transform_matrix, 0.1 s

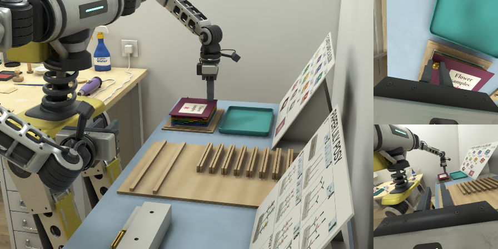R 283 -228 204, -20 98 0, 98 20 0, 24. L 234 457 54, 0 0 -100, 30 -95 0, 17. Base. Camera 853 -1041 585, -40 84 -36, 91 42 -1
right matrix: -0.001 0.980 -0.198 0.283 0.001 0.198 0.980 -0.228 1.000 0.001 -0.001 0.204; gripper: 0.024
left matrix: 0.953 0.303 0.001 0.234 0.303 -0.953 0.004 0.457 0.002 -0.004 -1.000 0.054; gripper: 0.017
base: 0.000 0.000 0.000

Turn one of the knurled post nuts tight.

left matrix: 0.953 0.303 0.001 0.235 0.303 -0.953 0.004 0.457 0.002 -0.004 -1.000 0.054; gripper: 0.028
